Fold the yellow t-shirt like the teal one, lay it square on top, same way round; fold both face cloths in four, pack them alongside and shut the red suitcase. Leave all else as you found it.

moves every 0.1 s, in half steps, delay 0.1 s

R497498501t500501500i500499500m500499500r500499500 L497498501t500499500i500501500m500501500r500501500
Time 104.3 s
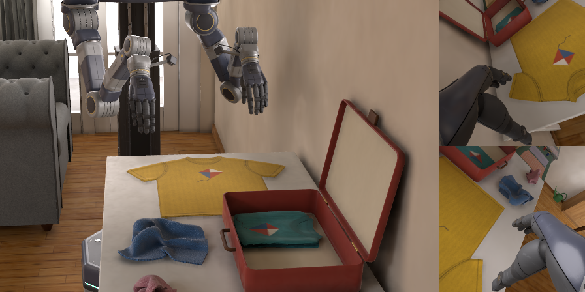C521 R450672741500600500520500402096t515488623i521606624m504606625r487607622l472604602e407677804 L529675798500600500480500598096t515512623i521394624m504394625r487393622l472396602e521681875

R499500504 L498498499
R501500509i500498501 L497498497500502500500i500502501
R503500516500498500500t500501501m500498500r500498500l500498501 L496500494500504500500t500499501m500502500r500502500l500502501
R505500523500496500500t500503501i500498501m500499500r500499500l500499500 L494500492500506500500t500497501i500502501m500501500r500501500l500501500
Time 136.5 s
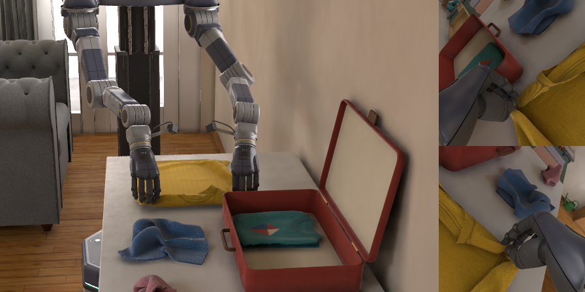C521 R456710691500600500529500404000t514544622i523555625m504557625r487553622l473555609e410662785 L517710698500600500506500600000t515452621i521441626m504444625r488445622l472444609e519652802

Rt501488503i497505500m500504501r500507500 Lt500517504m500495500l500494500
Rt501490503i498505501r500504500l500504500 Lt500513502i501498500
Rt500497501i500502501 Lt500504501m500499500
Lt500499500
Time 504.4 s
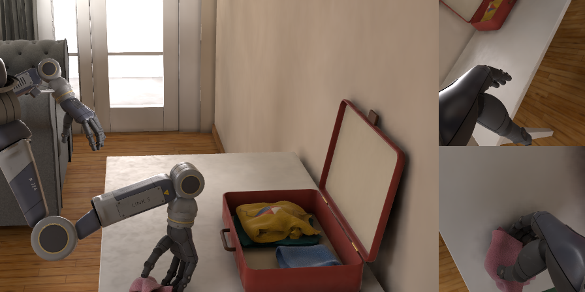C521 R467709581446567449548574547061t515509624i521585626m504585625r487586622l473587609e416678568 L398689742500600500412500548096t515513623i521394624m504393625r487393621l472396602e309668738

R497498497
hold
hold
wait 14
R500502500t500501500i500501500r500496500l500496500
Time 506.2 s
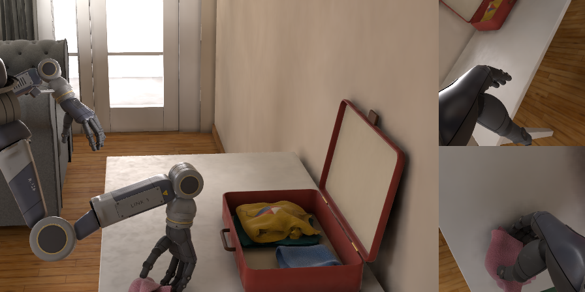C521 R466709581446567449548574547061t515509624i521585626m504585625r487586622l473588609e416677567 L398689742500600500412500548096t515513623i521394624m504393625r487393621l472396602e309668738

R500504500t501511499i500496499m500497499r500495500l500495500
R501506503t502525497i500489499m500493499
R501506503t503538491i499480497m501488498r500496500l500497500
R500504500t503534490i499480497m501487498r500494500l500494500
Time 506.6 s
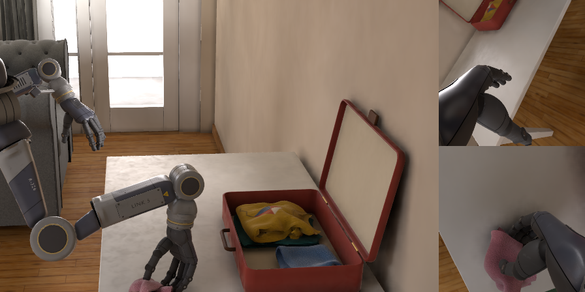C521 R467710581446567449548574547040t516525623i521578625m504580625r487581622l473583609e416677568 L398689742500600500412500548096t515513623i521394624m504393625r487393621l472396602e309668738

R500504500t501518494i500486497m500488498r500490500l500490500
R500504500501500498500t499501501i500494500m500491500r500488500l500488500
R500504500503500497500t499494504i500498501r500490500l500491500
R500504500t498490504i500500501m500499501r500496500l500496500
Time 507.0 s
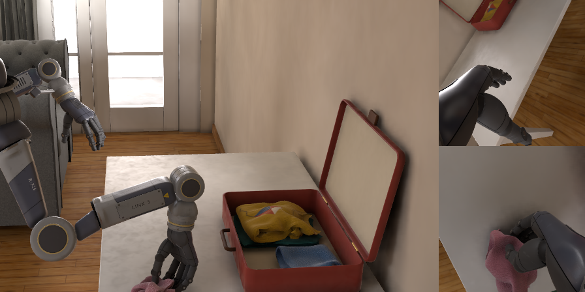C521 R467711581447568449548574547005t518545618i521564624m504567623r487570622l472571609e416678568 L398689742500600500412500548096t515513623i521394624m504393625r487393621l472396602e309668738

R500502500503500499500t498485505i500503501m500502501r500501500l500501500
R499502502501500496500t498483504i501505501m500504501r500504500l500503500
R500502500501500496500t499489503i500502501m500501501r500501500l500501500
R500502500503500499500r500499500l500499500
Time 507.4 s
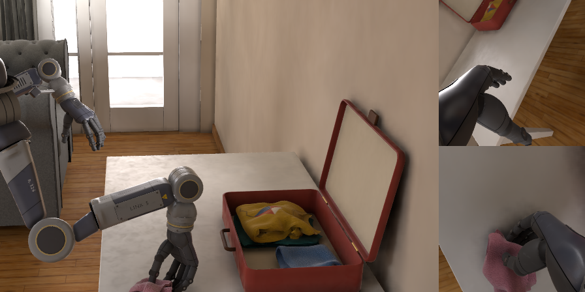C521 R468712582448570450550572549026t515527624i521568625m504568625r487570622l472571609e414678568 L398689742500600500412500548096t515513623i521394624m504393625r487393621l472396602e309668738

R500502500503500499500t500502501i500497501m500498501r500496500l500496500
R500504500503500497500t501507499i500497499m499500500r500494500l500494500
Rt502519495i500491498m500497499r500494500
R499502502t503530489i499485495m500493498r500495500l500495500
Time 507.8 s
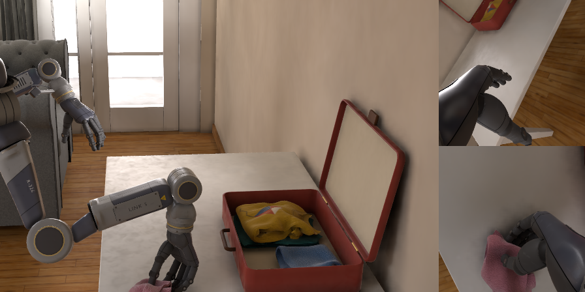C521 R468713582449571452551570550019t516531624i521565625m504565624r487565622l472566609e414679568 L398689742500600500412500548096t515513623i521394624m504393625r487393621l472396602e309668738

R499502502501500498500t503530486i499484494m500492497
R501502503503500497500t503524488i500486495m500492498r500498500l500497500
Rt503524487i500485494m500493498r500498500l500498500
R502500501i500484494r500497500l500498500
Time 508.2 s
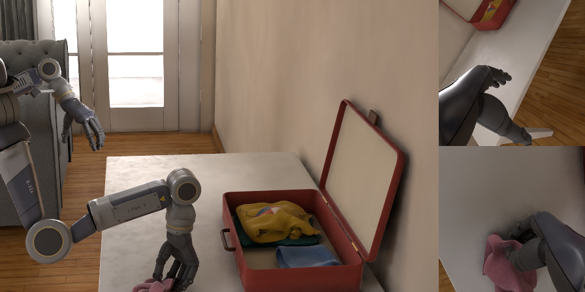C521 R468713583450573453552569551002t516543621i521560624m504561623r487561622l472562609e413679568 L398689742500600500412500548096t515513623i521394624m504393625r487393621l472396602e309668738

R502502501501500498500t503525487i499483494m501493498r500497500l500498500
R501502503503500497500i499482494l500498500
R501500503m501492497r500498500l500498500
Rt503526486i499481493m500492497r500498500l500498500
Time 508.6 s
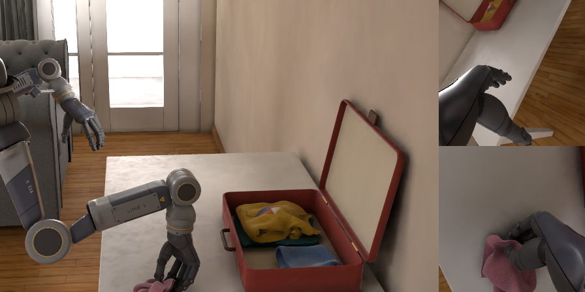C521 R469714583451574454553567552001t517543621i521560625m505559624r487557622l472559609e413679569 L398689742500600500412500548096t515513623i521394624m504393625r487393621l472396602e309668738

Rt503527485i499480492r500498500l500498500
Rm500491497
Rr500499500
Rt503528485r500499500l500499500
Ri499480492
Rm500491496r500499500
Ri499479491l501499500
Rt503529484r500499500
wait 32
R499488502501500496500
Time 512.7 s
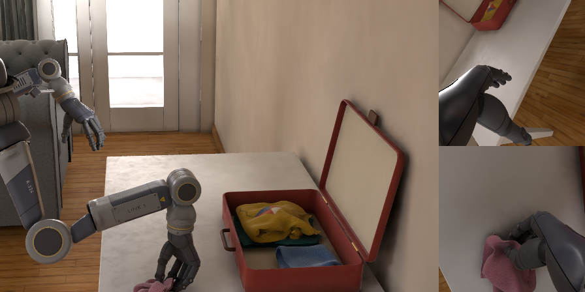C521 R469714583451574454553567552001t516544622i520560625m504559625r487554622l473556609e413679569 L398689742500600500412500548096t515513623i521394624m504393625r487393621l472396602e309668738

R499474502505500493500
R499462504509500493500
R498452506512500489500
R499444508514500484500
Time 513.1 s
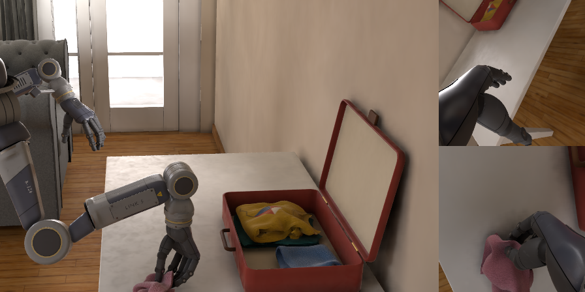C521 R469709584454577456555563554001t516544622i520560625m504559625r487554622l473556609e413679568 L398689742500600500412500548096t515513623i521394624m504393625r487393621l472396602e309668738

R498442512517500481500m501490496
R495442513519498481500i500478491
R495444515519498481500
R494444517522498480500r500499500l500499500
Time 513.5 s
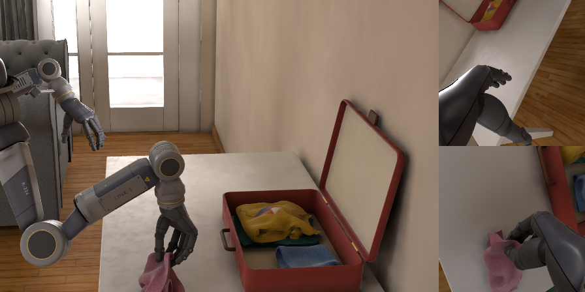C521 R470696588468589468563545563001t518544622i523560626m504560625r487554622l473556609e411680568 L398689742500600500412500548096t515513623i521394624m504393625r487393621l472396602e309668738

R496442518522498480500t502529484e496498494
R495440521519498481500e500490481
R496438524519498481500e500486470
R495438526522498480500m500488495e501484466
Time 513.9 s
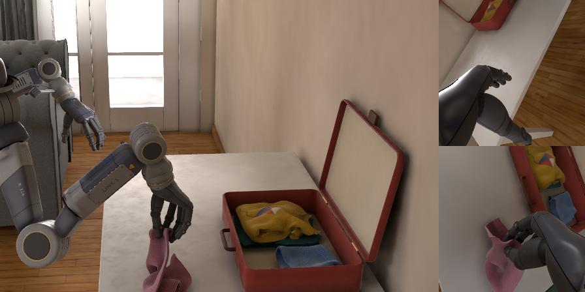C521 R470685592481596480567528569000t517544622i526559625m504560626r487554622l473555609e411679566 L398689742500600500412500548096t515513623i521394624m504393625r487393621l472396602e309668738

R494436530522498480500e500482464
R495436532522498480500e501480466
R494436534521498482500t504529484r500499500l500499500e502484477
R494438536521500482500e506492494
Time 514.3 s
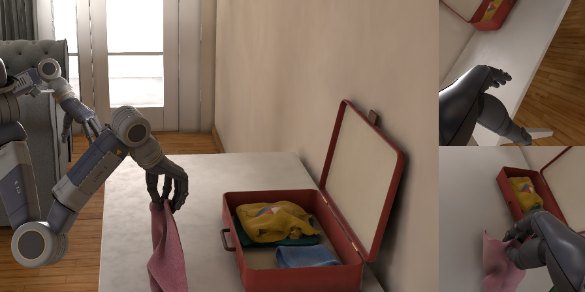C521 R469669600498600498569503573000t515544622i526557625m503559626r487554622l473555609e411674558 L398689742500600500412500548096t515513623i521394624m504393625r487393621l472396602e309668738

R494440536522500480500e508498503
R493442538519498481500
R493442538519498483500
R495442539516500484500
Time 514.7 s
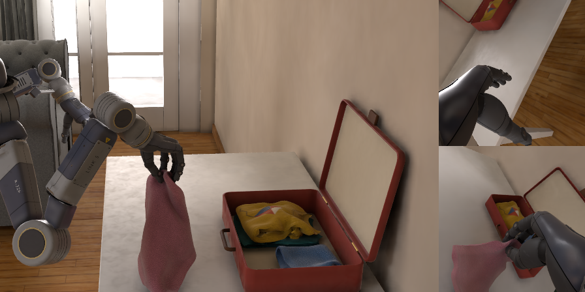C521 R469656610512598512567483572000t514545622i526557625m503560626r487553622l473554609e413674558 L398689742500600500412500548096t515513623i521394624m504393625r487393621l472396602e310668738

R494444540515500486500r501499499
R494446542515500486500i494481492
R493448544515500486500
R492448546515500488500m501487494r500499500
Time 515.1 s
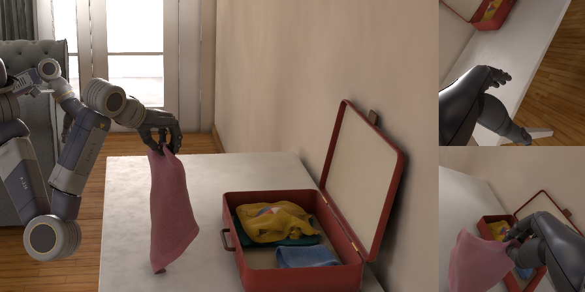C521 R468643619523594524564467569000t514546621i528555625m503560626r488553622l473554609e419671560 L398689742500600500412500548096t515513623i521394624m504393625r487393621l472396602e310668738

R492448546515500488500t506529484i492485493r500498500l500499500
R492454542513500488500
R491462537510500489500
R495472528510500491500i493484493
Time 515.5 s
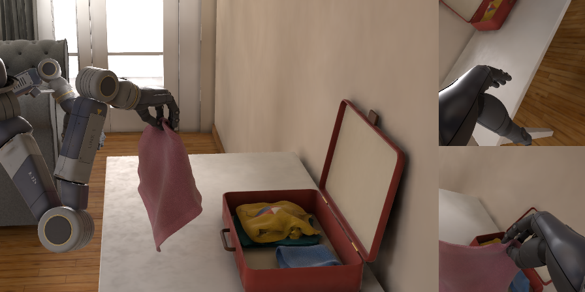C521 R467633630531589533561455565000t513547621i527554625m503561626r488552622l473553609e426668563 L398689742500600500412500548096t515513623i521394624m504393625r487393621l472396602e309668738

R495480520506500494500
R497488509503500497500i494483492
Ri495482491m502486494
hold
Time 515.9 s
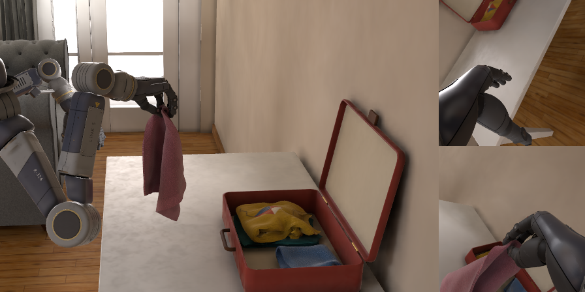C521 R467629634534587536559450563000t513547621i527554625m503561626r488552622l473553609e427667564 L398689742500600500412500548096t515513623i521394624m504393625r487393621l472396602e309668738

Ri493484492
Ri494483492
hold
hold
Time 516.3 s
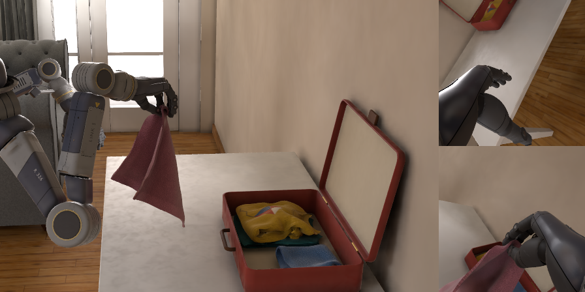C521 R467629634534587536559450563000t512547621i523555625m504561627r488552622l473553609e427667564 L398689742500600500412500548096t515513623i521394624m504393625r487393621l472396602e309668738

Ri497481491
hold
hold
hold
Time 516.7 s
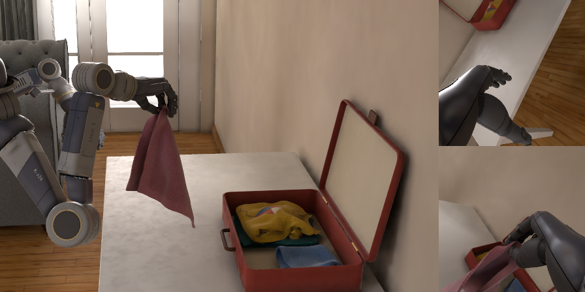C521 R467629634534587536559450563000t510547621i520555625m503561627r488553622l473553609e427667564 L398689742500600500412500548096t515513623i521394624m504393625r487393621l472396602e309668738

hold
Rt511527485
hold
hold
